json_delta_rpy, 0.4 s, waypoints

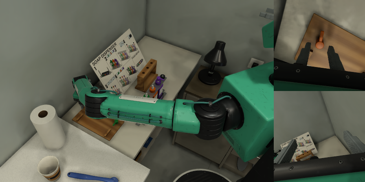R 499 -386 532, 89 46 -7, 43 -87 -22, 110. L 644 580 51, 0 1 -100, -61 -79 -1, 40. Base. Camera -261 656 1136, 62 -27 -74, -39 -92 1

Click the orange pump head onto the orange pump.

{"right": {"position": {"x": 0.3, "y": 0.1, "z": -0.1}, "rotation": {"roll": 0.1, "pitch": -0.1, "yaw": 0.0}}, "left": {"position": {"x": -0.1, "y": -0.4, "z": -29.3}, "rotation": {"roll": 0.0, "pitch": -0.1, "yaw": -0.1}}}
